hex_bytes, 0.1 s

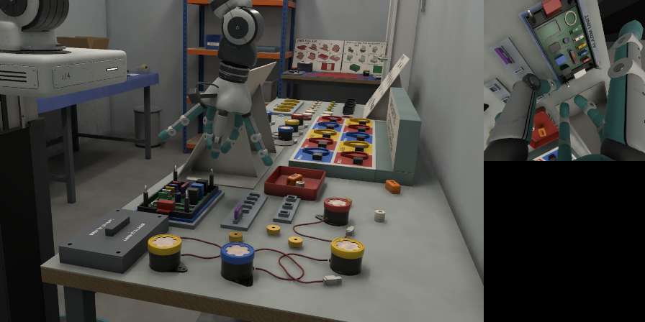R -43 250 964, -18 98 8, 8 -7 99, 34, tips 0 -26 146, 109 -36 133, 15 21 146, -14 20 146, -109 -36 133. Base. Camera 1168, 1 28 96, 100 -4 0

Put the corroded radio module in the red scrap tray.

8F27C9856812808793C2F8008008008008008008057F3804800800800800800800800800800
